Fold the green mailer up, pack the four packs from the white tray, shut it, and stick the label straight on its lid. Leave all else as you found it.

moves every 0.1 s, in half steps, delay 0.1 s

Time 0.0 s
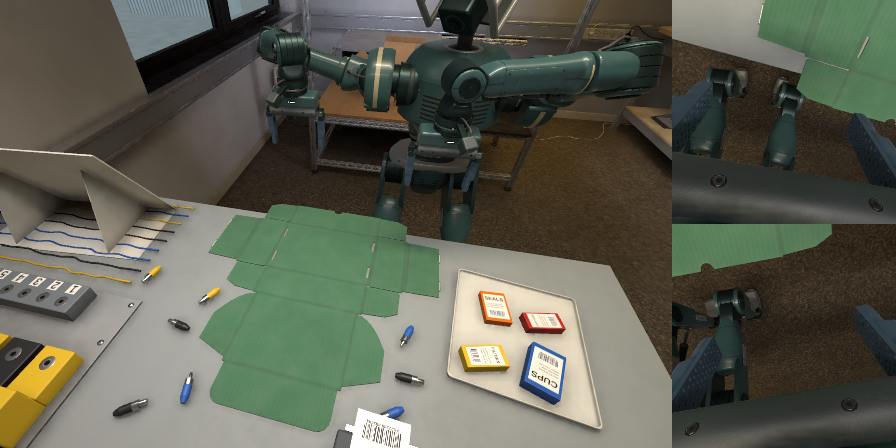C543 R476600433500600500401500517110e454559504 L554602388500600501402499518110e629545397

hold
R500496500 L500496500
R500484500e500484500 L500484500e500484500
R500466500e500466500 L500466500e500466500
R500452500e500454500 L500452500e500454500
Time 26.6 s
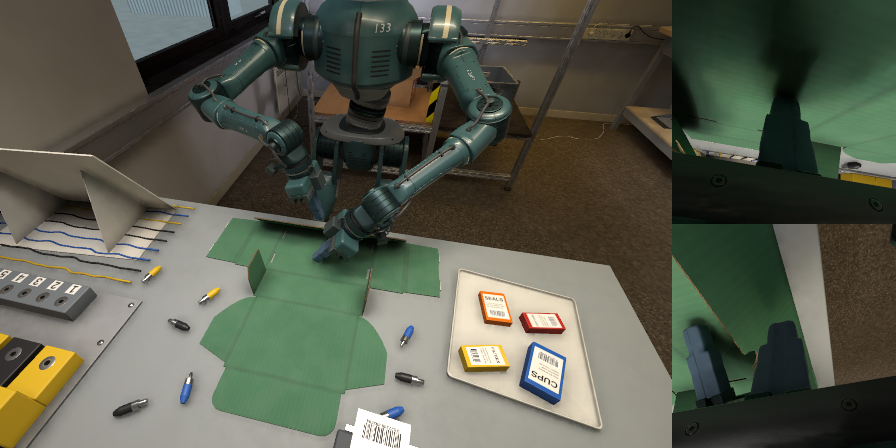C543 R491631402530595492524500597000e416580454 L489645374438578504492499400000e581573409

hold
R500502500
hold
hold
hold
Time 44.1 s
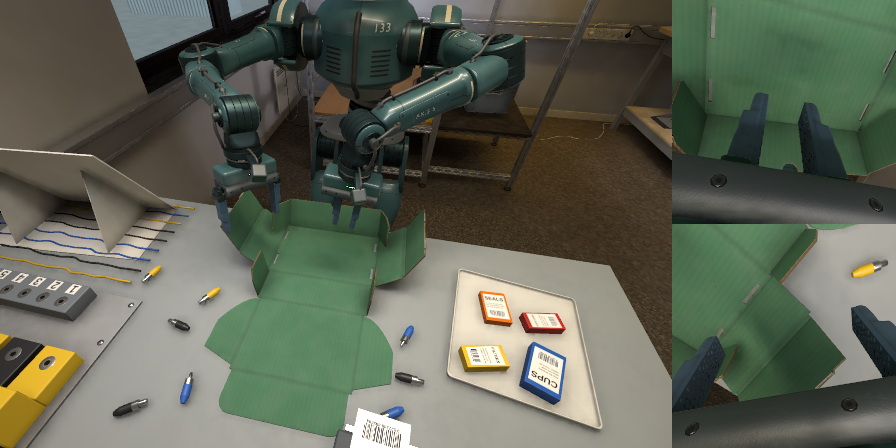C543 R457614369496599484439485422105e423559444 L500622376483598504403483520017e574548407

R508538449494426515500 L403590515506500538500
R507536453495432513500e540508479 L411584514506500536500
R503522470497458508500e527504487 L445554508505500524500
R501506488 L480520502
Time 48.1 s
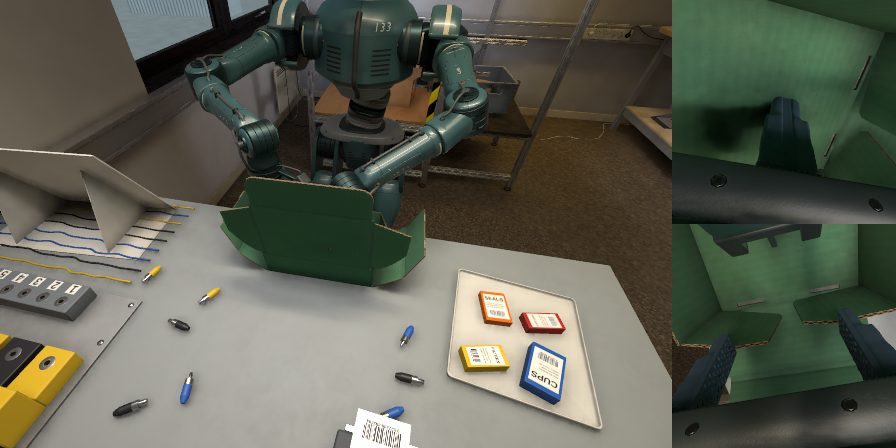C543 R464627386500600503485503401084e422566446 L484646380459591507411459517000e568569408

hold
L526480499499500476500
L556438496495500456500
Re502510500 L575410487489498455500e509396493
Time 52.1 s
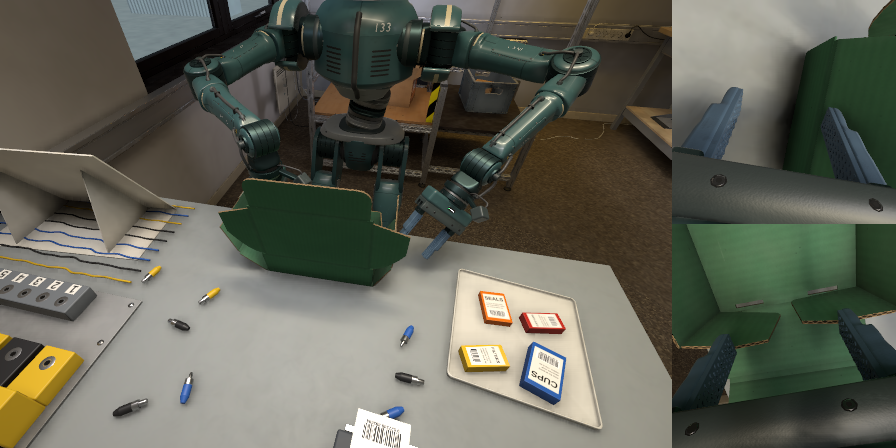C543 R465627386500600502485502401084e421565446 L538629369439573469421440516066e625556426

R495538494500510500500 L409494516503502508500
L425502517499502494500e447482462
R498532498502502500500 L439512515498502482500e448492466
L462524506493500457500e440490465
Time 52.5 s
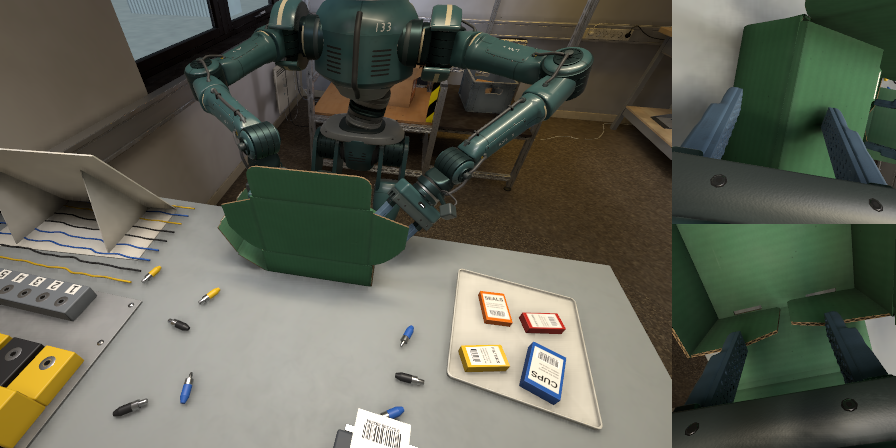C543 R465628385500600500481500402064e422566446 L522628373436571470424437515066e615554419

L480528500488500433489e415472457
L496532496485498423500
L507538493486498427476
L511542493490500447500
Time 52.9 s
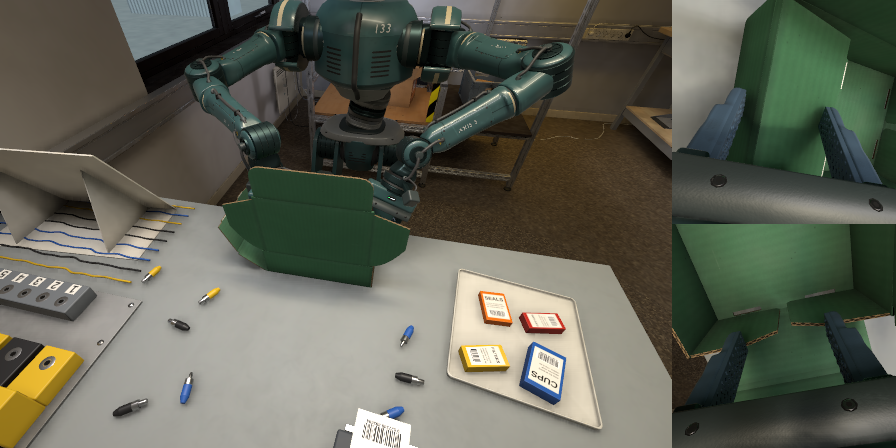C543 R465628385501600499481500402064e421566446 L520633373478590462403484519048e596548410

L513548492494500466490
L517548492498500484490
L519544492499500494490
R494530501504502502500 L517534492500500498477
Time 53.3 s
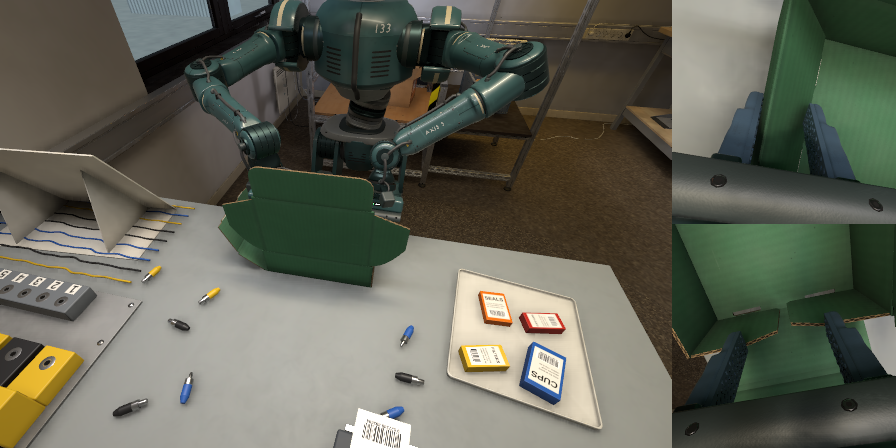C543 R465628385501600499481499402064e421566446 L522640373491591459402499520029e589550409

L517530492502498498500e502508500
L511526493
L504524496
L504526496502500498496
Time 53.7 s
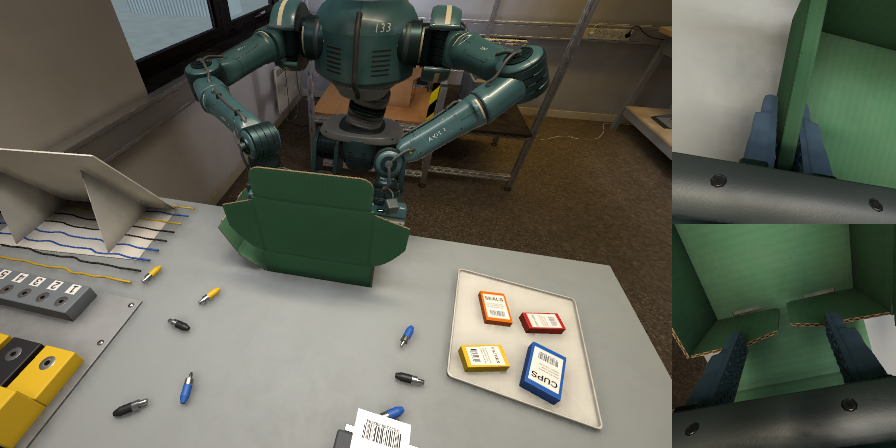C543 R465628385500600499481499402064e422566446 L524642372491590458402500519011e590551409

L502526496
L502532496
L502536496
L502538498
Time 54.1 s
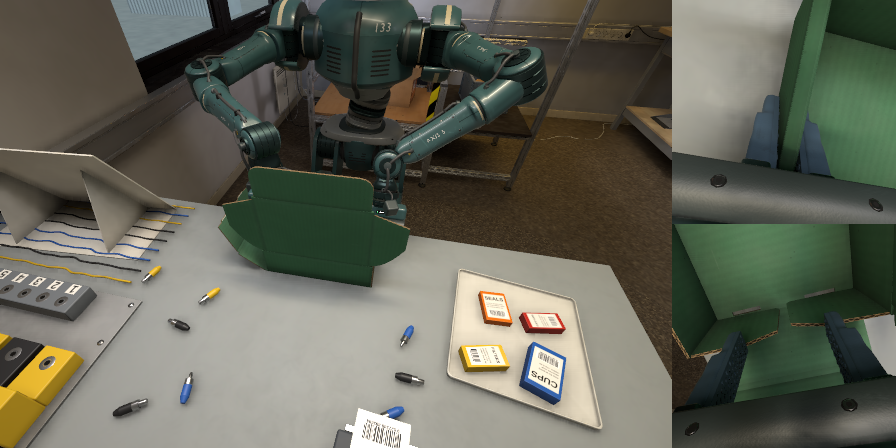C543 R465628385500600499481499402064e422566446 L524643372493590458402501519010e589552408

L502540498
L502544498
L502546498
L500544498
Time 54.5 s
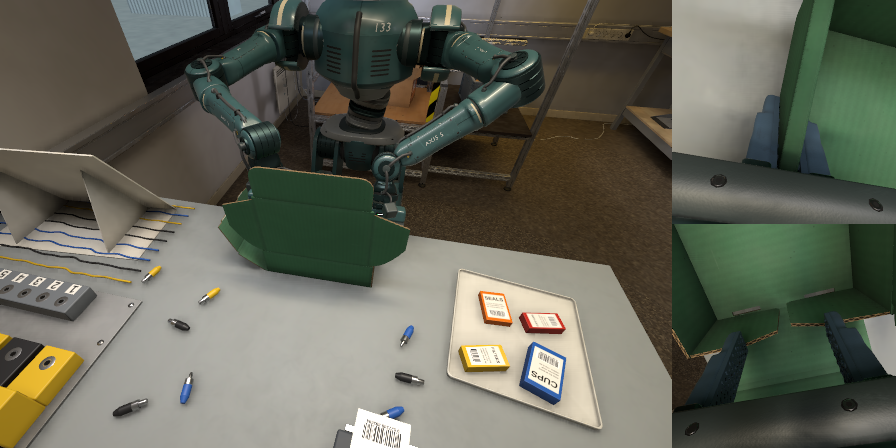C543 R465628385500600499481499402064e422566446 L524645372493590458402502519009e589553408

hold
hold
R485486506502532498466 L500534498
R473444509497564494500e460470523 L500530498
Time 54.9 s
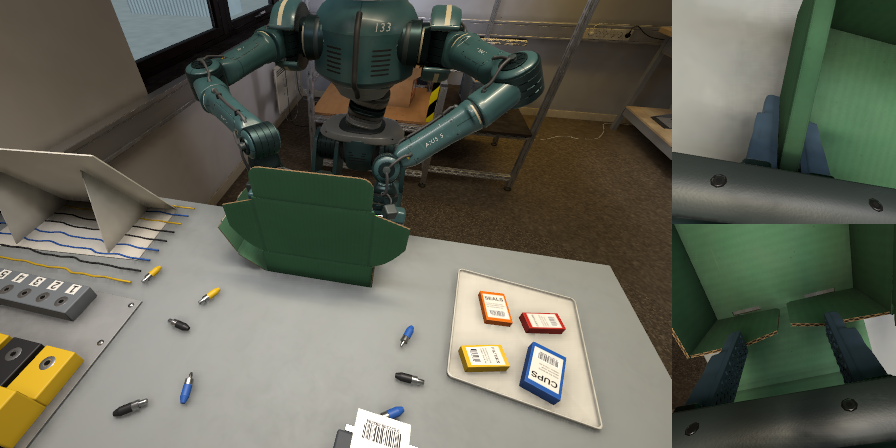C543 R464627386500600500473500404059e421566447 L524645372493591459402501519009e589553408

R468414502490584487500e449462532 L502526496
R470420501486586483500e448468538 L500524496
R462438502484588482500 L500522496
R450454502481590478488
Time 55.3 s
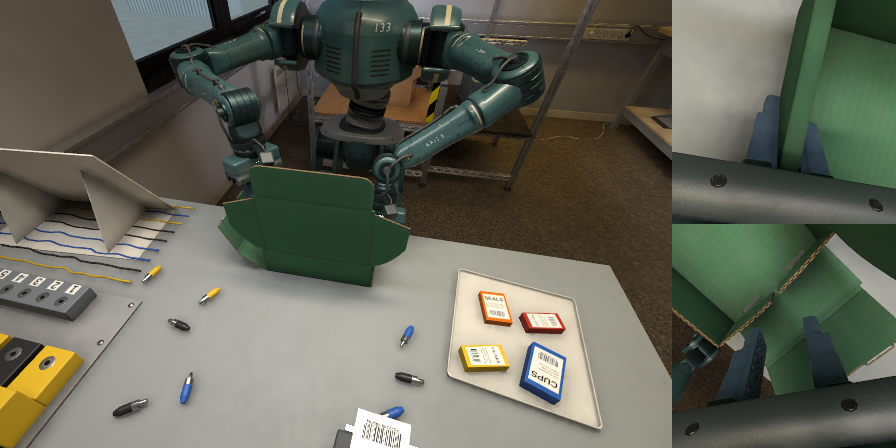C543 R457611387507599487422497437030e409560455 L524645372493591459402501519009e589553408

R436472503479588474500
R424486505477586472500
R418508507479578470500
R418530507480568468510e450516588
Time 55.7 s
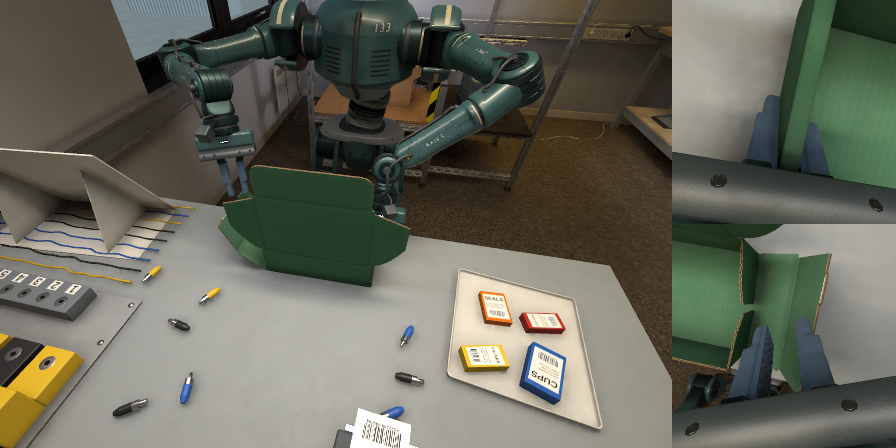C543 R442607389511593465401509493020e396562471 L524645372493591459402501519009e589553408

R430562508484552464500
R454586503488534463500
R494606497493516475500
R527606489
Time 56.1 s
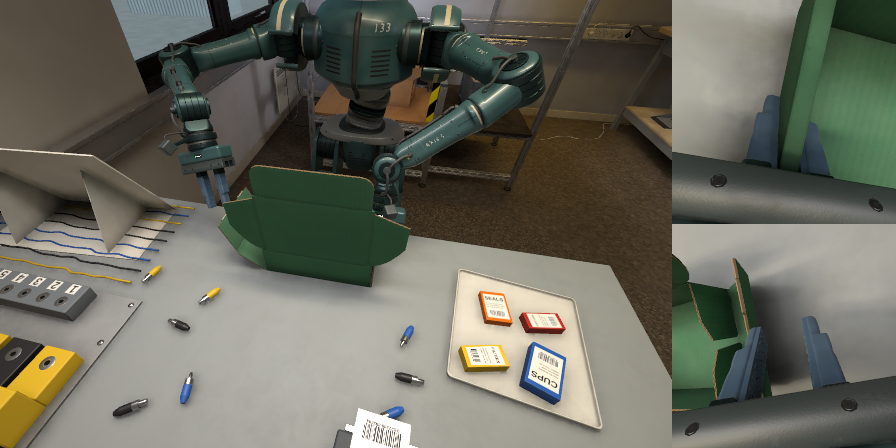C543 R434626390521586453407533518030e391569484 L524645372493591459402501519009e589553408

R531568490500500498500
R515528494
hold
hold
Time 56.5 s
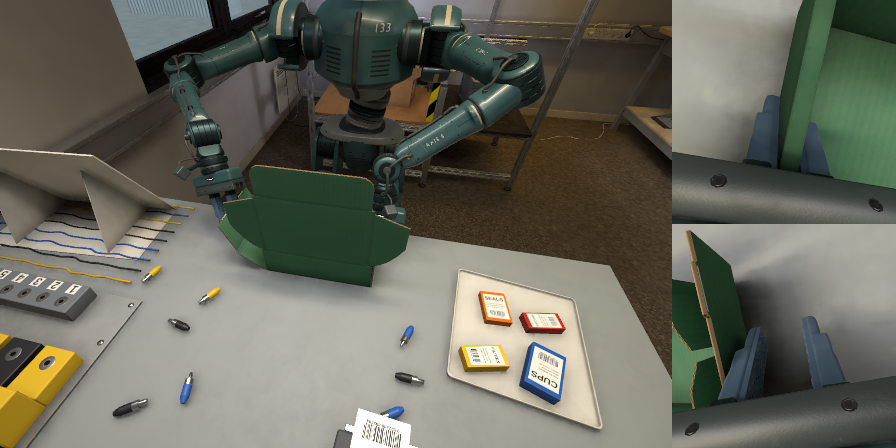C543 R437632389521585453408533518030e393573482 L524645372493591459402501519009e589553408

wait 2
R500504496
R497506494
hold
R500504496
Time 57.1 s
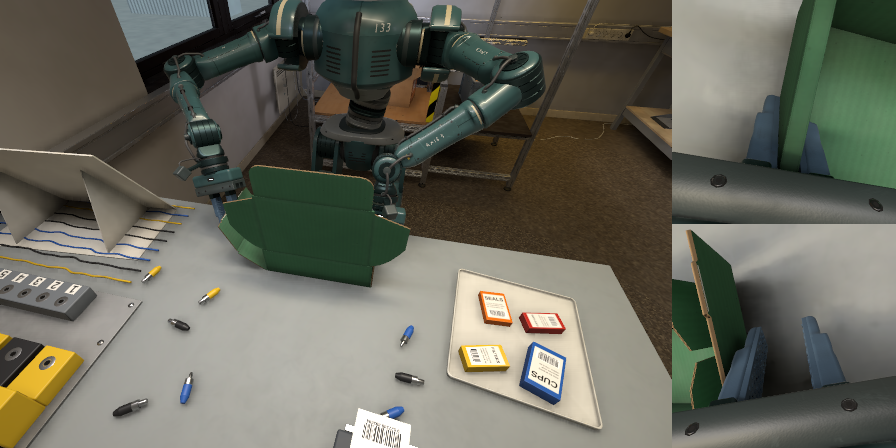C543 R437632389521585453407533518030e393573481 L524645372493591459402501519009e589553408

hold
hold
R511508493499500488516
R523510487495498476536
R533496486495498470500
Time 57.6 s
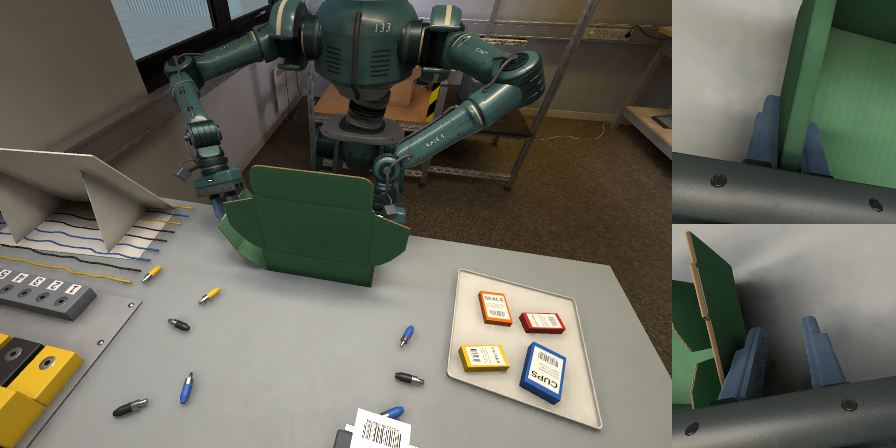C543 R438633388526584452409538518037e393575482 L524645372493591459402501519009e589553408

R543476485494500468500
R568470482494500464500
R590474480492500463500e514516480
R598486479495500474500
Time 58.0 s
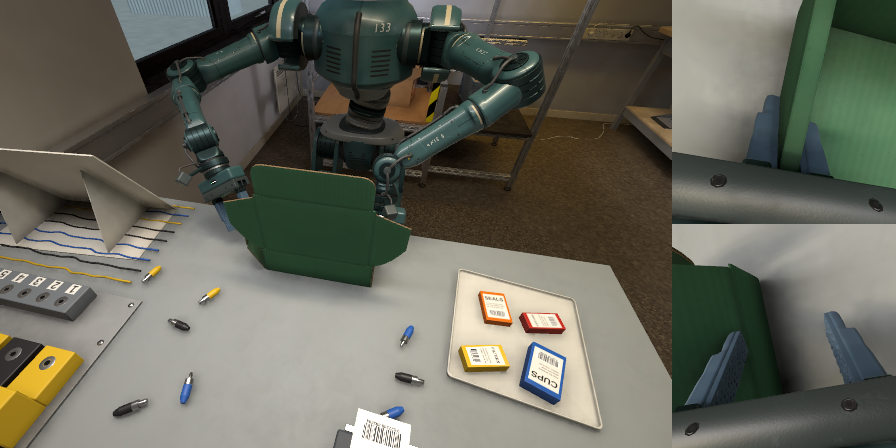C543 R450628385545573449421559515066e395577480 L524645372493591459402501519009e589553408

R590496480
R573502484501500506500
R555510490504498518500
R533520492511498543500
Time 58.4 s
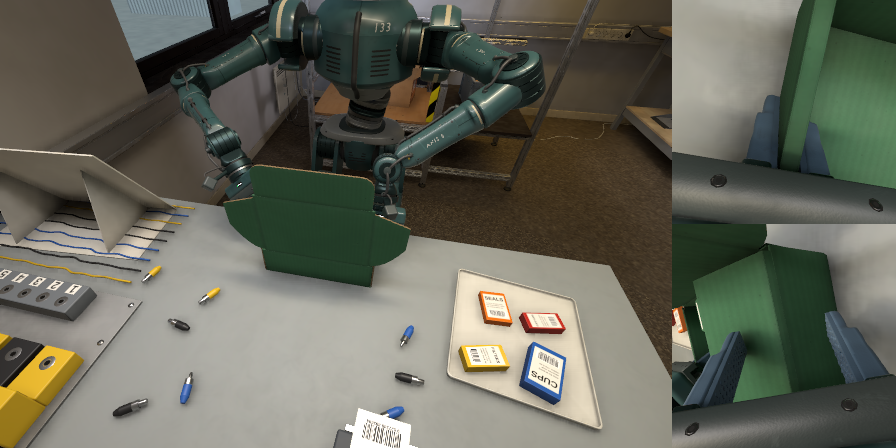C543 R467627382548570447424563515066e400579472 L524645372493591459402501519009e589553408

R515526494516500567489
R504532496515502577500
R498536498514500569480e562474425
R492542499510500551500e548486448
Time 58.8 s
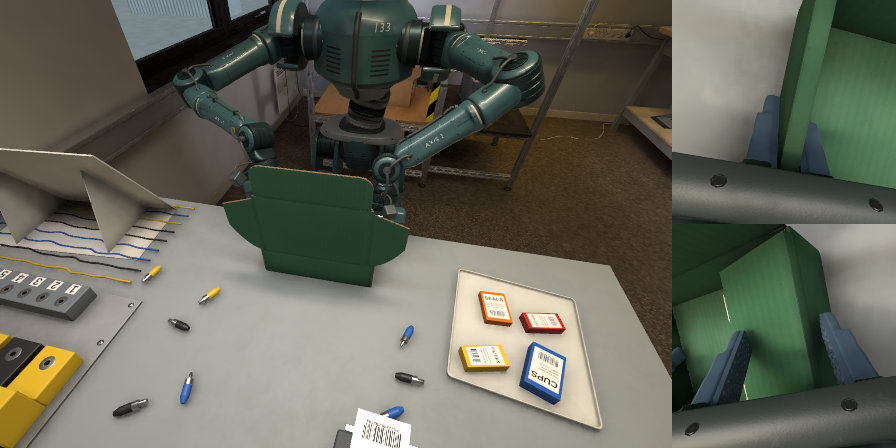C543 R469631382511588454404521519052e410573456 L524645372493591459402501519009e589553408

R488548499508500533475
R486550502
R488548501504498502490
R490540501502498498482
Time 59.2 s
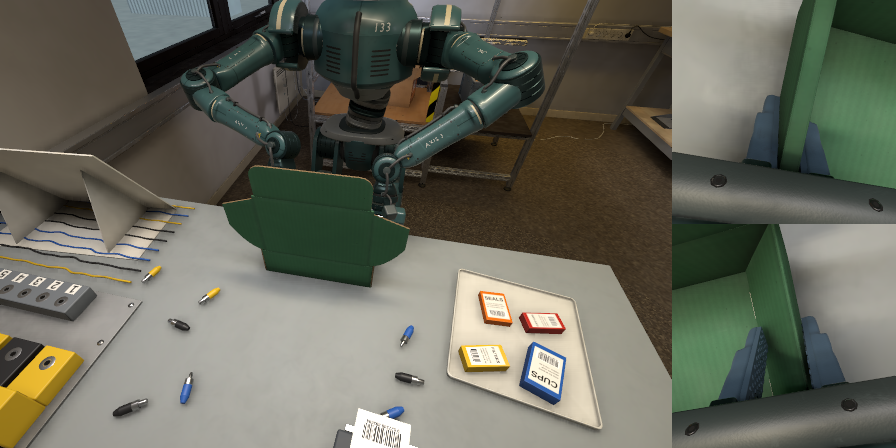C543 R465638382492590458402500519026e414574453 L524645372493591459402501519009e589553408

R488536503
R488532501
R494530501
R500528500
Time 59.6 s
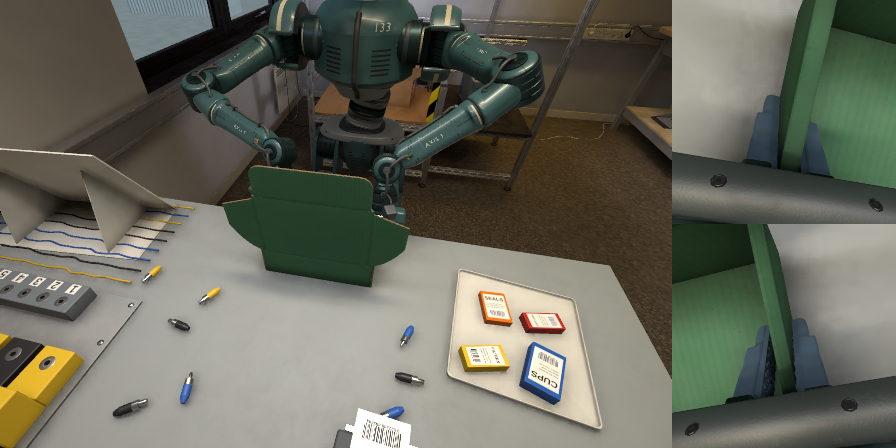C543 R464640382491590457402500519011e414575454 L524645372493591459402501519009e589553408

R500530500
R500534500504500500497
R502536500504500500497
R502538500
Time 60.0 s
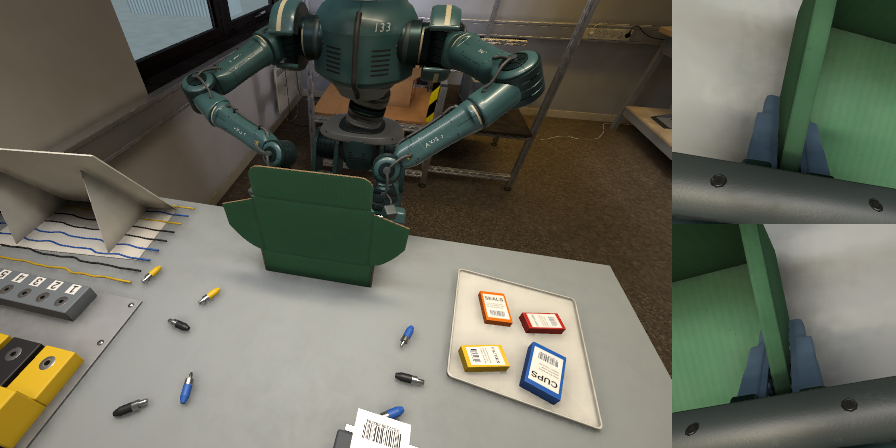C543 R463642382491590457402499520010e414576454 L524645372493591459402501519009e589553408

R502540500
R502544500
R502546500
R502546500
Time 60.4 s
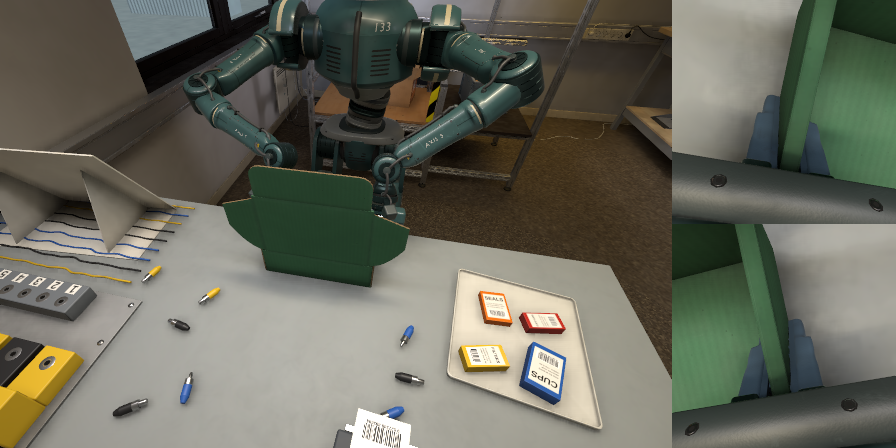C543 R463643382490590458402499520010e415577454 L524645372493591459402501519009e589553408

hold
hold
R502540498500498498500
hold
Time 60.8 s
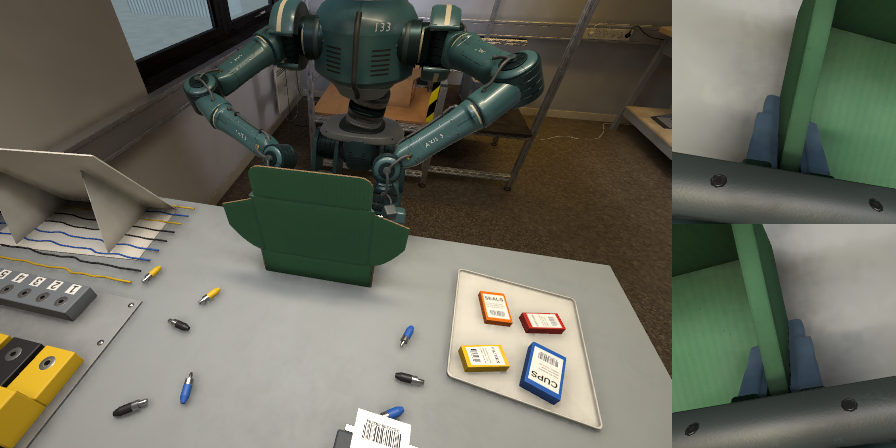C543 R463644383491591459402499520010e415577454 L524645372493591459402501519009e589553408

R502540498500498498512 L502522496498500502513
hold
hold
hold
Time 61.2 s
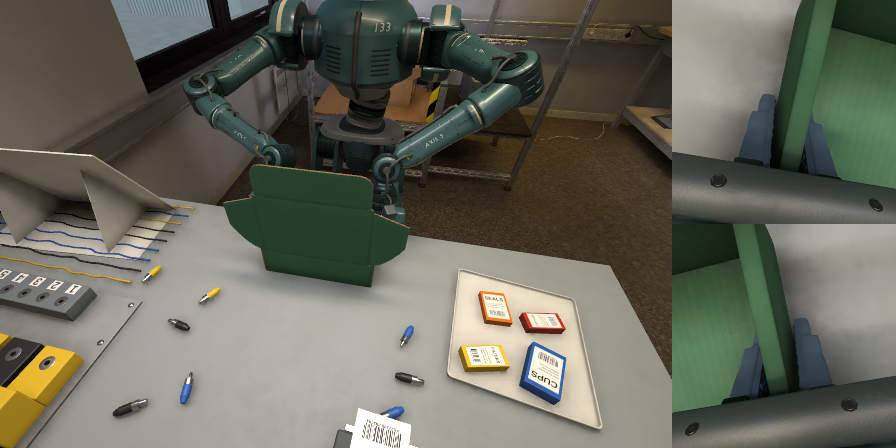C543 R464644383493591459402501519022e414577454 L524645372492591460402500519022e589553408

R498530498 L506516495
R498490496 L507484495
R498446496500502504500e492470497 L509448493500498498500
R496408498518502500500e500446484 L507414491519498494500e521464508
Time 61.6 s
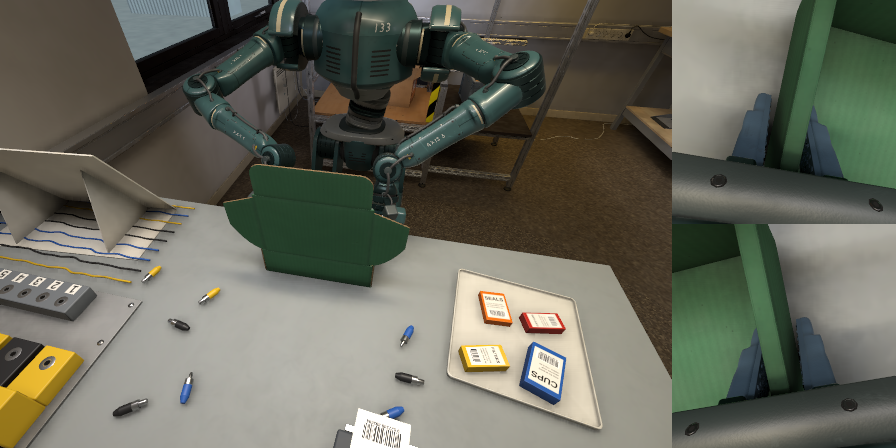C543 R464643382493592461402501518022e414575454 L524643372492592461402500519022e591550409

R497396506542502493500e517436470 L504400502543500491500e513482505
R499420506543500491500 L503420506543502493500e504492502
R502456502526498495500 L500458504526502497500
R500484502508500499478 L500486502508500497478
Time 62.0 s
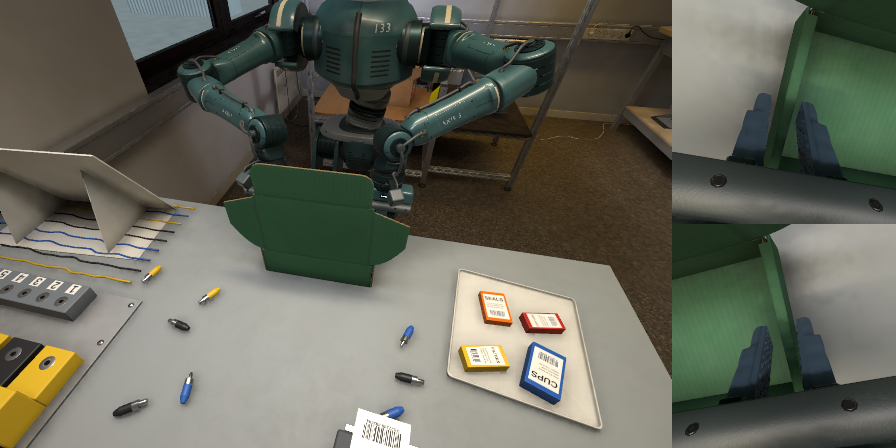C543 R464624383497599484402500519022e417565449 L525625372497599485402500519022e593547410

hold
R498500500500500500500
hold
hold
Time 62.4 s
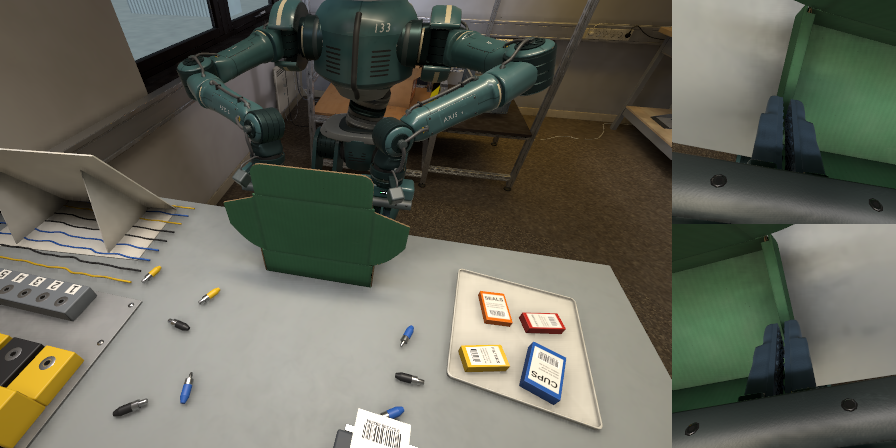C543 R464623383497599485402500519000e417565449 L525624372498599485402500519000e592547409

hold
R500512500 L500510500
R500530500 L500528500
R500542500 L500540500
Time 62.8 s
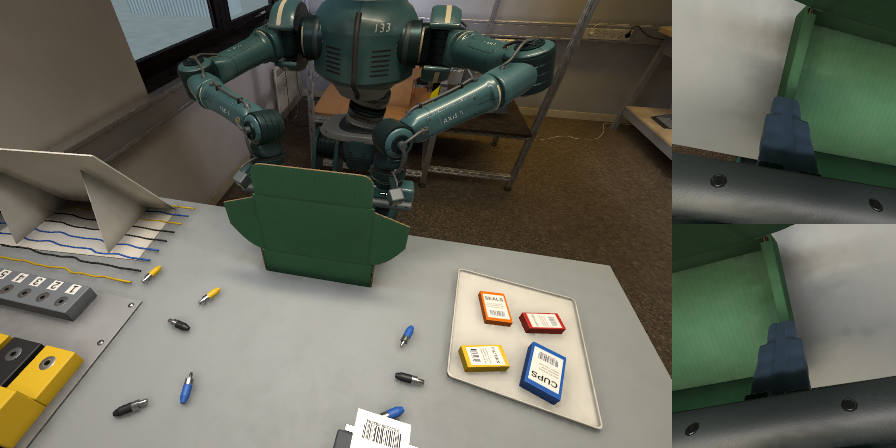C543 R464625383497599485402500519000e417566449 L525627372498599485402501519000e592548409

R500538500 L500538498
R498538500 L502538498
R498540500 L502540498
hold
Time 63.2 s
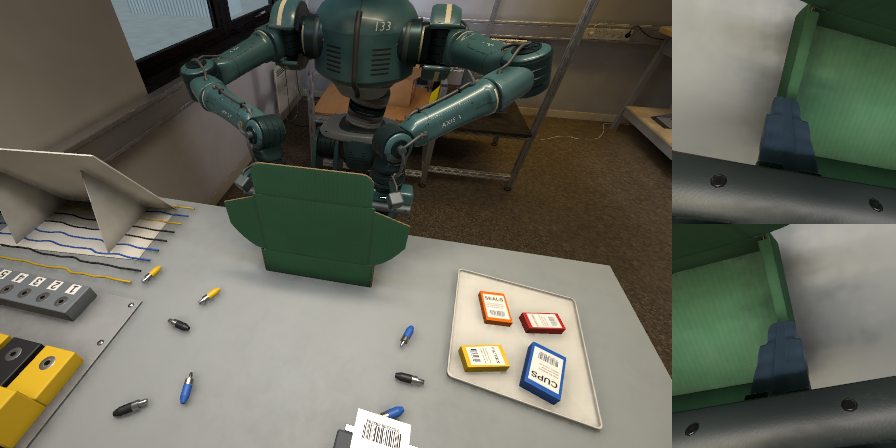C543 R464626383497598483402500519000e418567449 L525627372497599484402500519000e591549409

hold
hold
R500508498 L500510498
R500480500 L506482497502500498540
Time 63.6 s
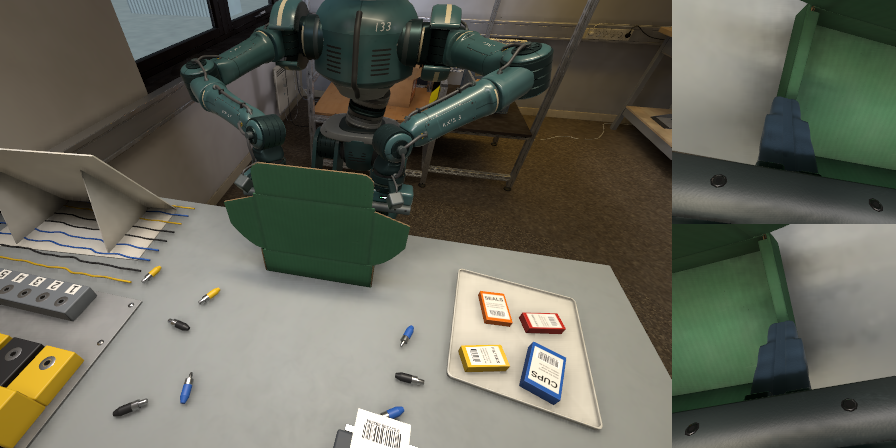C543 R464626383497599484402500519000e418567449 L525627372497599485402500519000e592549409

R493456525 L534456496500496500540
R485440560496500500500 L568440498496492500540e563464523
R476454587494500501500e434474554 L598454495494488501540e584472533
R467474596496500500500 L613476481494486501540e587486538
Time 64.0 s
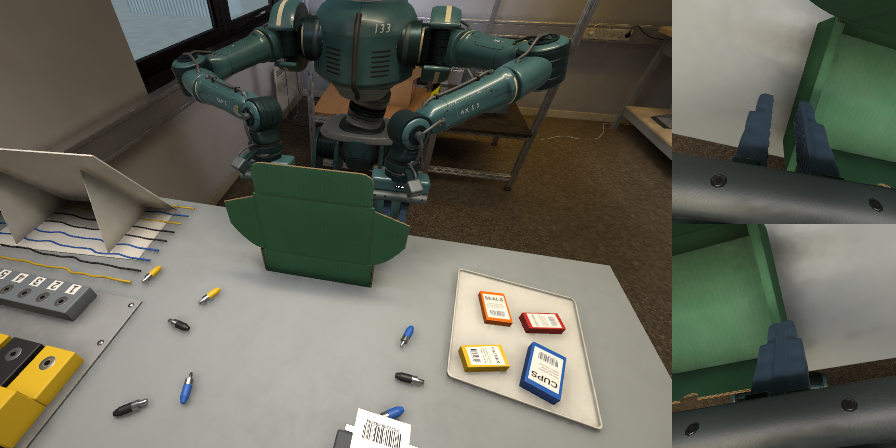C543 R461617394496598482402500519000e409563455 L537618371498598483401500514028e603544413

R461488603496500500500 L616498461496486500540e575502536
R460494611496500500500 L609508445496486500540e556508530
R459496615496500500500 L599518428494486501540e532516516
R459498613496500500500 L587524414494486499540e511518505
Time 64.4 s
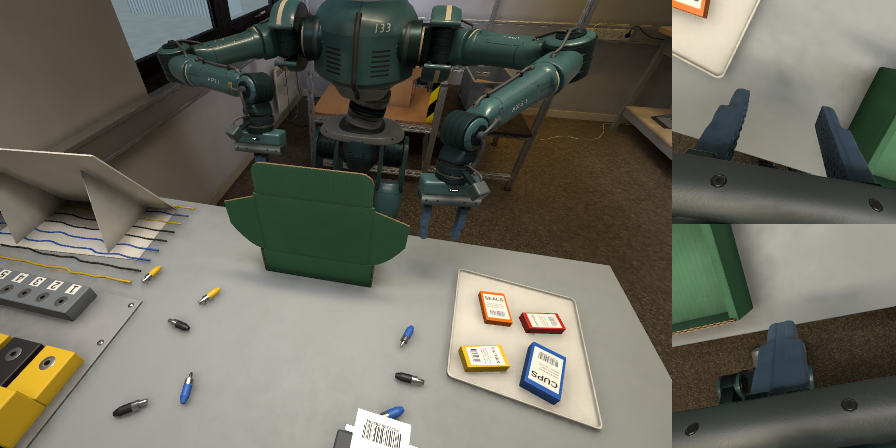C543 R453615416496598479402500519000e395561473 L560619361499598479400500504064e616546420

R457498616496500502500 L577532395496486498500
R460498607 L560534393496488498500
R475498567500500500500 L534522428
R491500527
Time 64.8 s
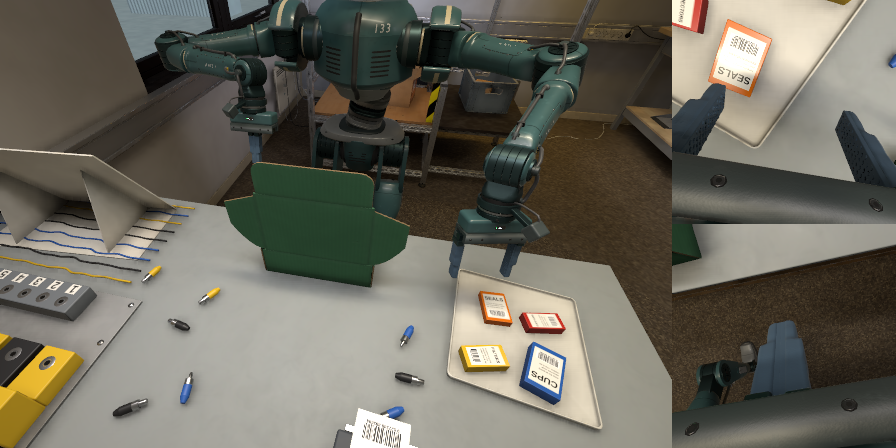C543 R446614436496597476402500519000e387560493 L573625342501597477400500496095e611551416

L499500494498500500500
hold
hold
L498502500
R500500502 L498502502
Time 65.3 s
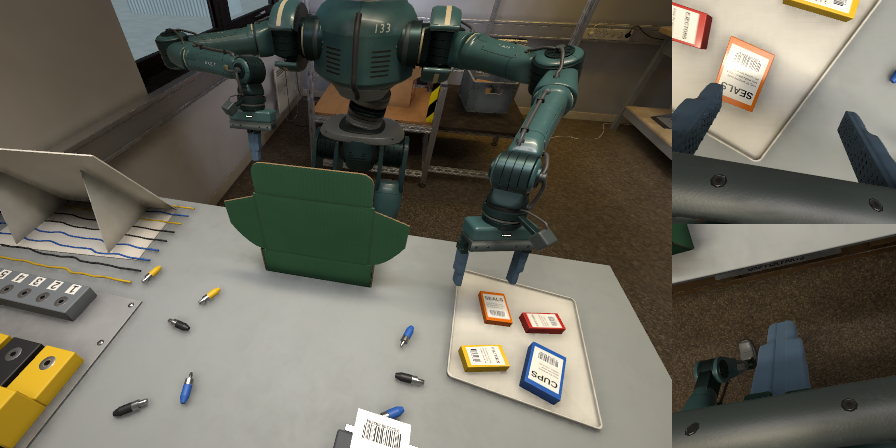C543 R446614437496597477402500519000e387560494 L572625341501597477400500496095e610551416

hold
L498500502
hold
hold
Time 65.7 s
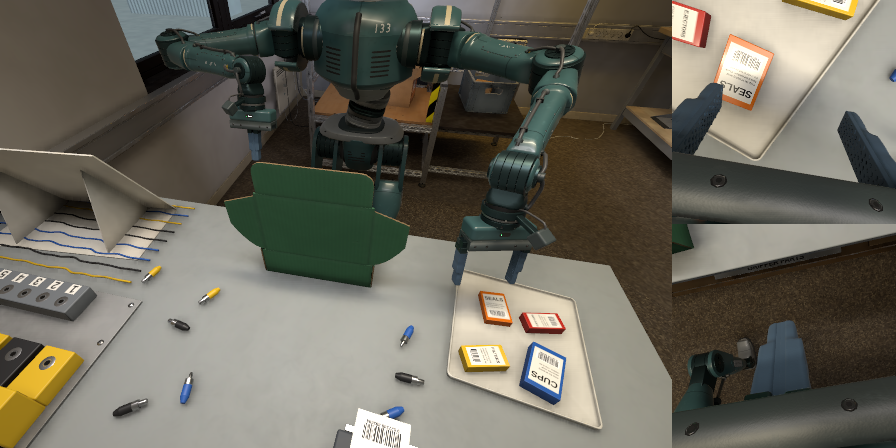C543 R446614437496597477402500519000e387560494 L572625342501597477400500496095e610551416

hold
B504500500
B517501500
B533501500
B545501500
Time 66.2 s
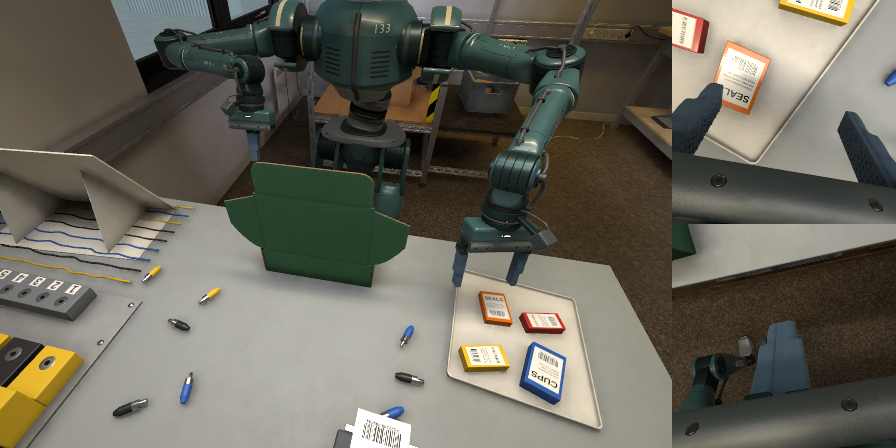C543 R445614431495597476402500519000e386560488 L571624336501597476400500496095e609551410

B547501500
R498500500 B539501500
B523500500
hold
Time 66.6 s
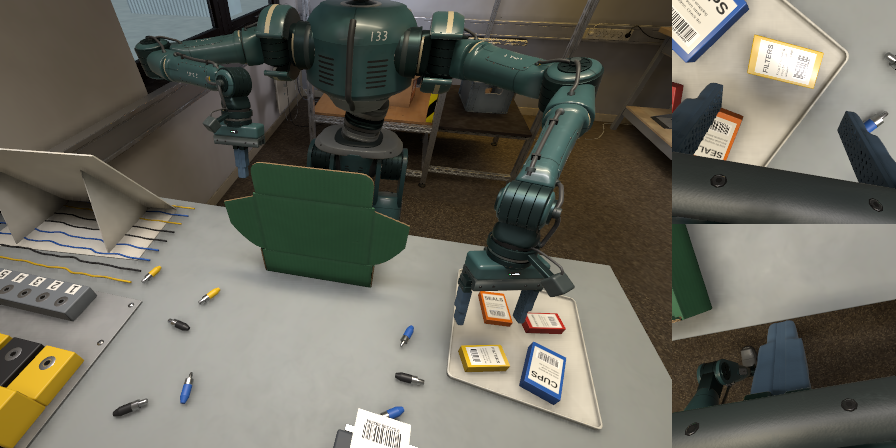C543 R441614414496597477402500519000e382560472 L567626319501597477400500496095e606551394

hold
hold
hold
hold
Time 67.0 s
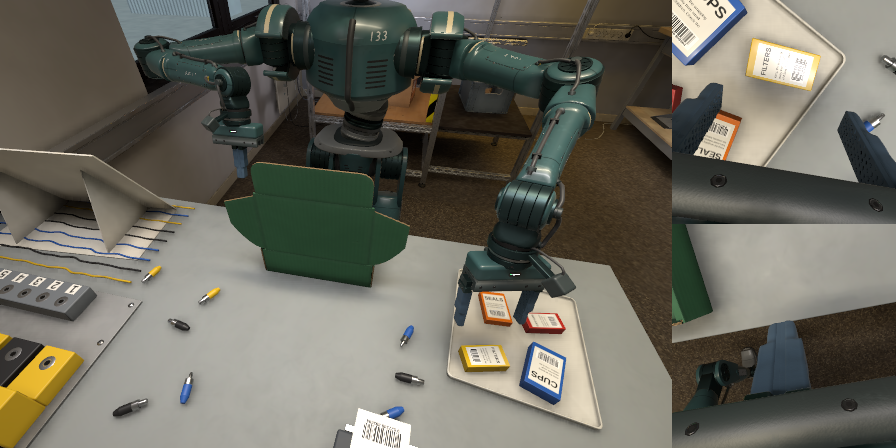C543 R441614415496597477402500519000e382560472 L567625320501597477400500496095e606551395

hold
hold
L501524490
L504548479500502500500
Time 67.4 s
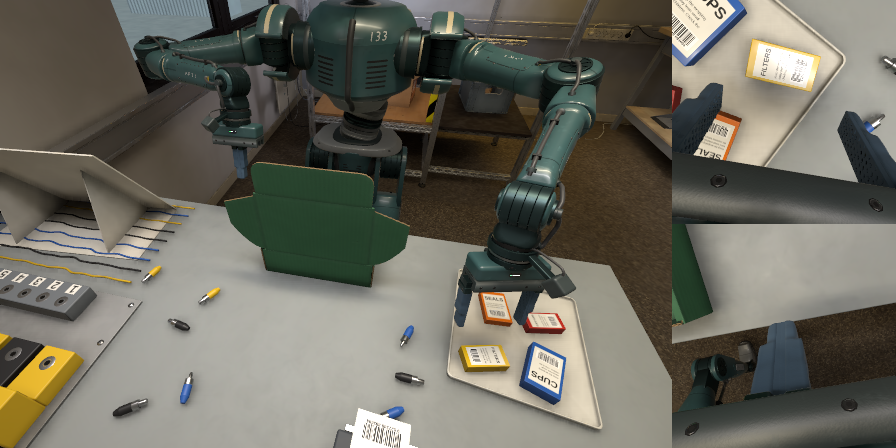C543 R441614415496597477402500519000e382560472 L568626320501597476400500496095e605552394

L505560475
L503556475498502500500
L502546484
L501536488
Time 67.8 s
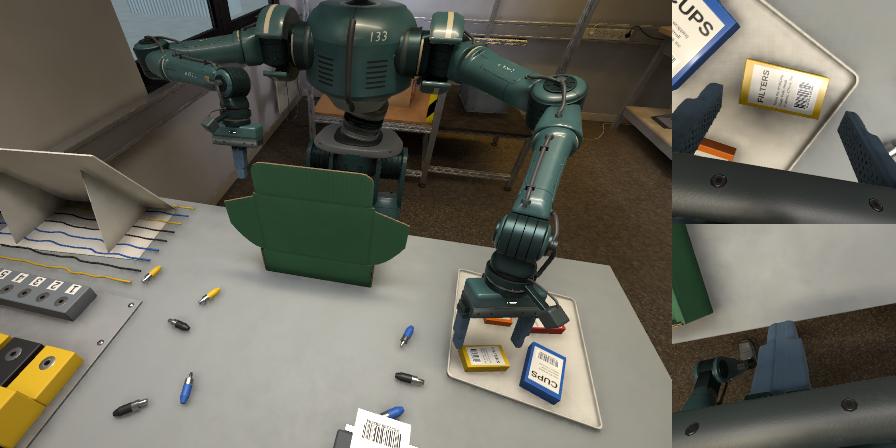C543 R441614415496597477402500519000e382560472 L568639315501597476400500497095e600559392

L501530492
L499528494
L500518496
hold
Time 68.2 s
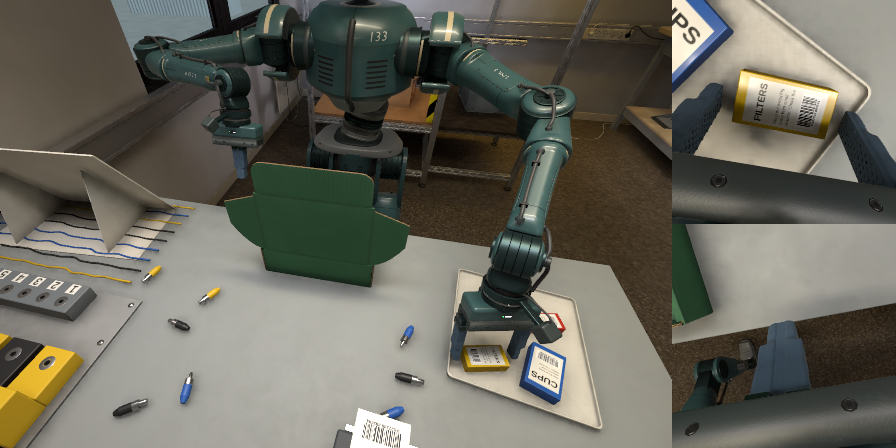C543 R441614415496597477402500519000e382560472 L568643314501597476400500497095e597563391

hold
L500498500500500500473
hold
hold
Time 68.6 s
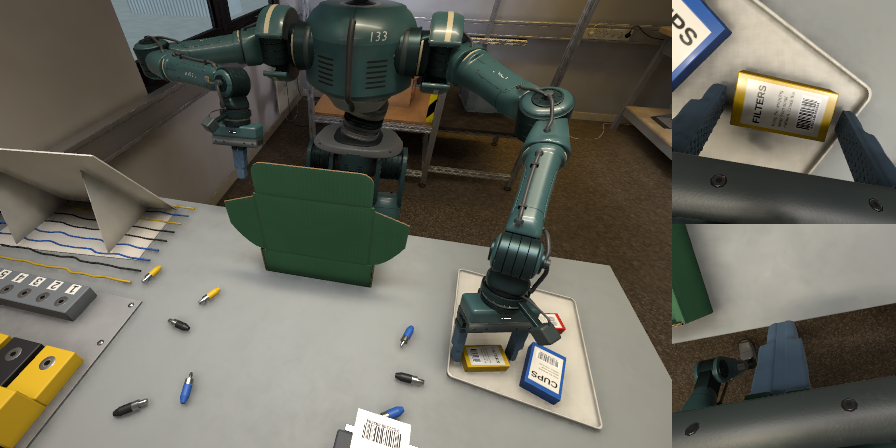C543 R441614415496597477402500519000e382560472 L568643314501597476400500497081e597563391

hold
hold
hold
hold
L500500500500500500490
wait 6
L502498500
hold
hold
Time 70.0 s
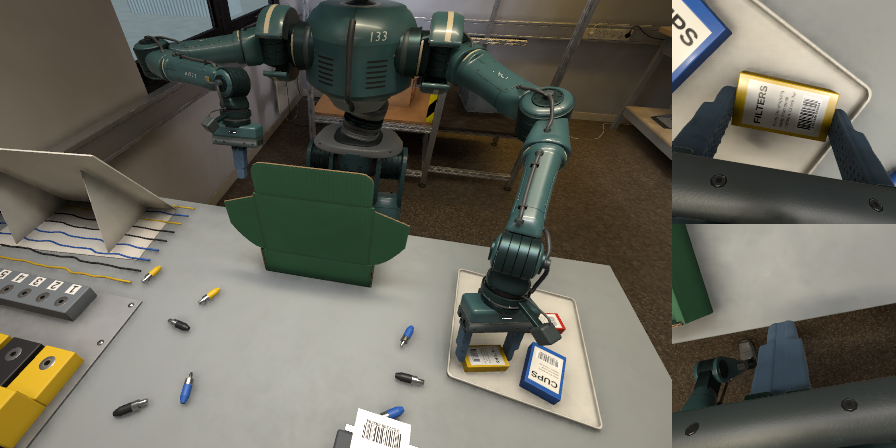C543 R441614415496597477402500519000e382560472 L569643314501597476400500497074e597563391

hold
L500450516e527462509
L500406534500502500500e552436518
L497398559500504500500e568434534
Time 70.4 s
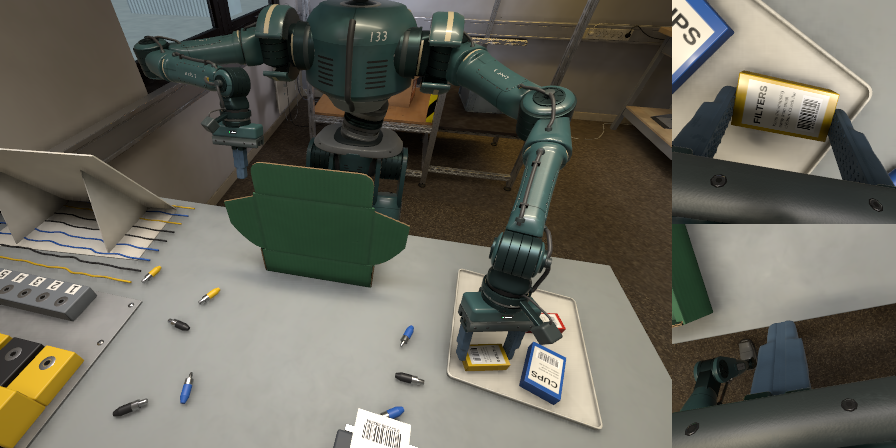C543 R441614415496597477402500519000e382560472 L568637315501597476400500497074e602556393

L489424584500506500500e567450537
L485448602502506500500e570462546
L481458615502508500500e566472549
L478472627502508500500e560482550
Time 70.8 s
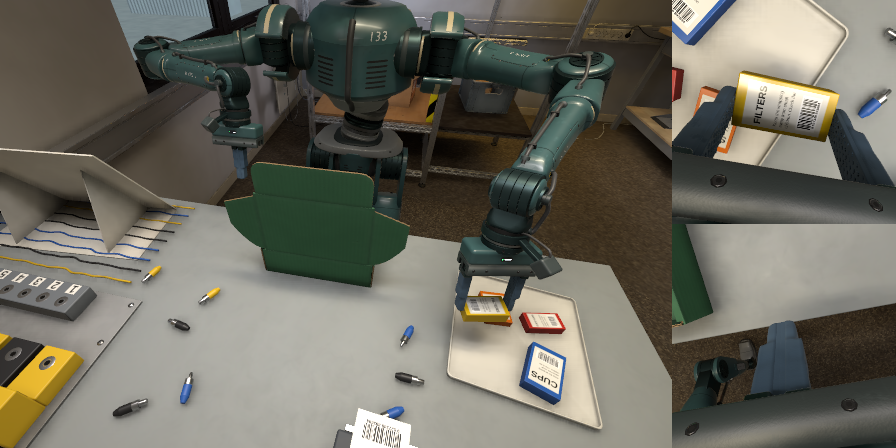C543 R441614415496597477402500519000e382560472 L566622333500597476400500501074e616548402

L472476630500510500500
L461482619502510500500
L447486601502508500500
L430492578502508500500
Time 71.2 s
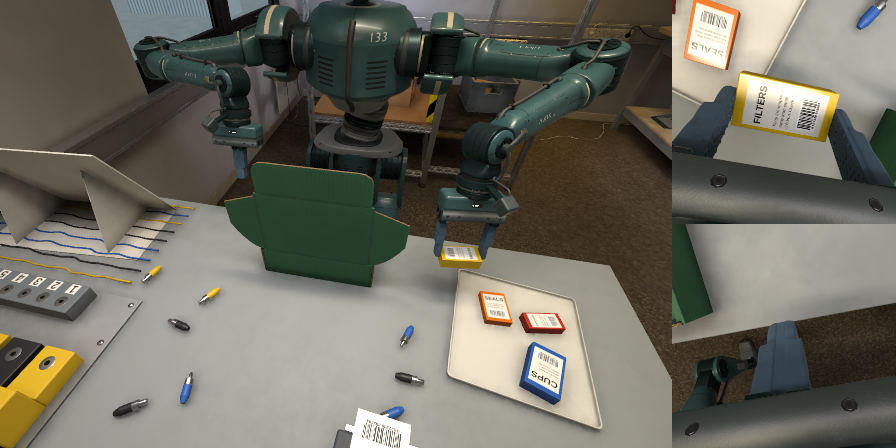C543 R441614415496597477402500519000e382560472 L559618358498597476400500508074e623546408

L412494560500508500500e456484463
L393500536502508502500e427484444
L377504518502508502500e402486435
L366506507e382496433
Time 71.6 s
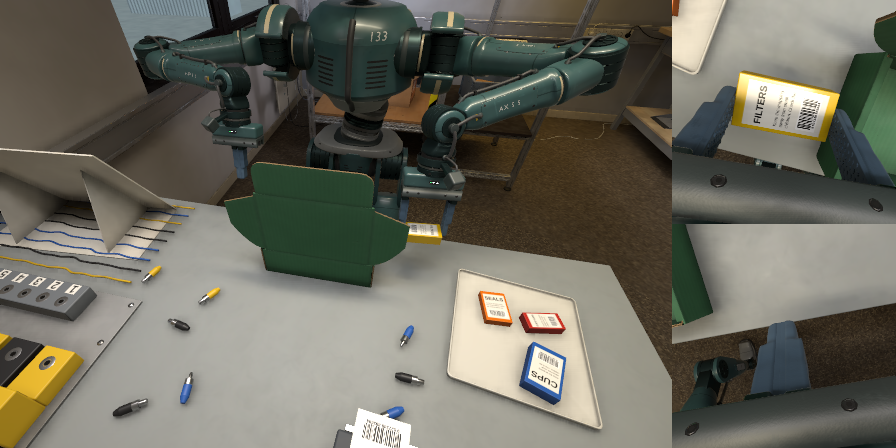C543 R441614415495597477402500519000e382560472 L540617368497597476401500513074e609543397

L363504501500506500500e379498443
L363504499500508500500e376500456
L373506498e384504469
L419504499498504502500
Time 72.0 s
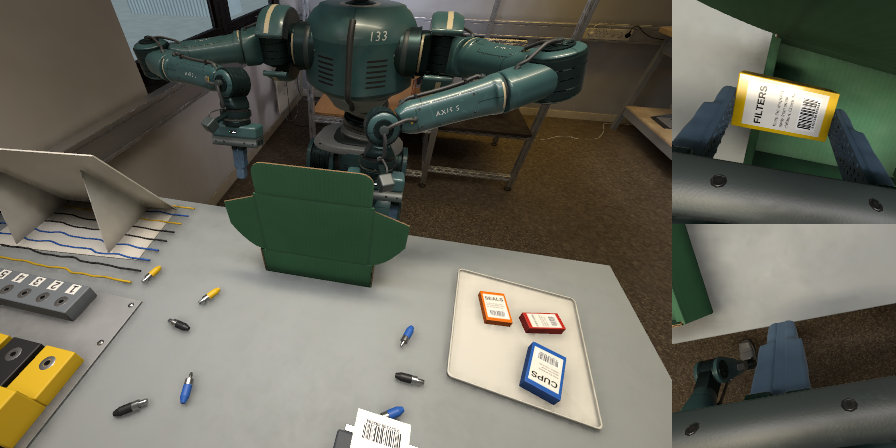C543 R441614415495597477402500519000e382560472 L512618368496597477402501518074e583544387

L470500499
hold
L504498500
hold
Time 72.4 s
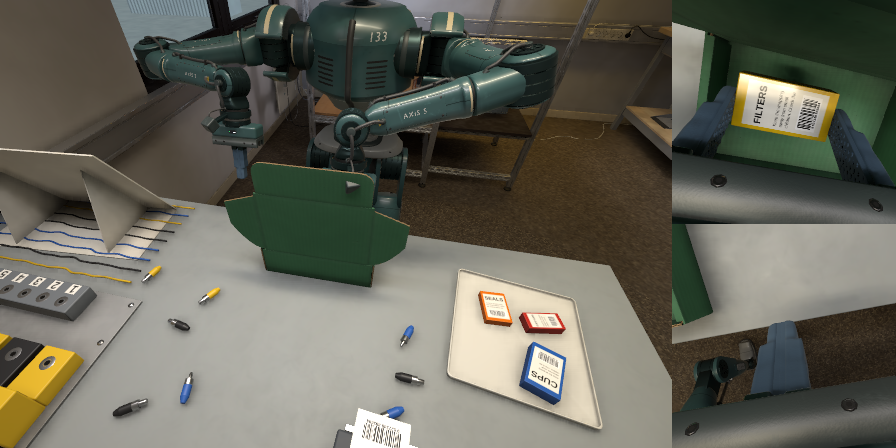C543 R441614415495597477402500519000e382560472 L505619368495597476402500519074e580544387

hold
L500540498
L498582496
L496606496
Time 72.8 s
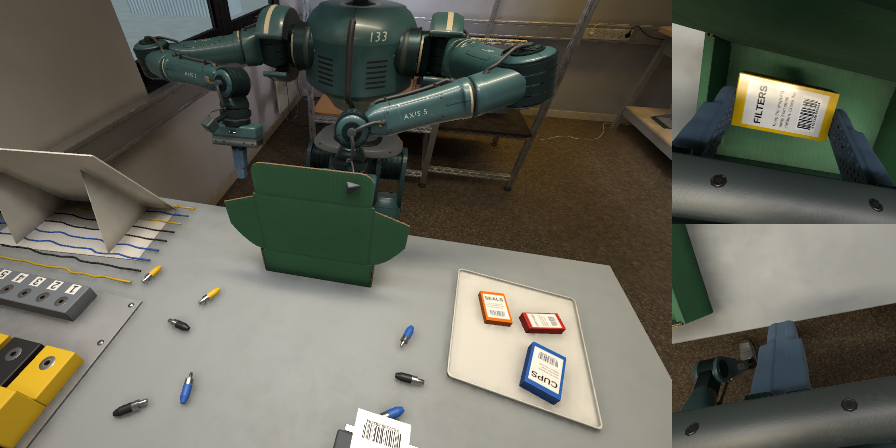C543 R441614415496597477402500519000e382560472 L505624368495597476402500519074e578549386

L495600494e477552495
L498572498500500500500e482534498
L500540500
L500518500
